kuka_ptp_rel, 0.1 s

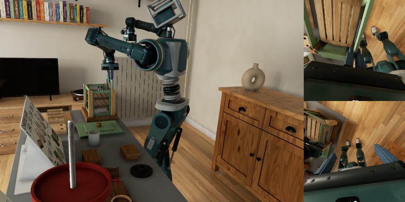R joints 123 36 -95 103 -61 98 -112, 397 -126 460, 0 0 -100, 0 -100 0, 110. L joints 108 26 -113 105 108 -79 34, 401 99 262, -12 10 -99, -62 -78 0, 7. Torso joints 480. Base. Camera -609 1411 593, 44 -85 -27, -88 -47 6

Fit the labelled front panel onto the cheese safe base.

L: PTP_REL {A1 -1.49, A2 -0.32, A3 -0.66, A4 -0.34, A5 -1.37, A6 1.03, A7 0.22}
L: GRIP(0.5)
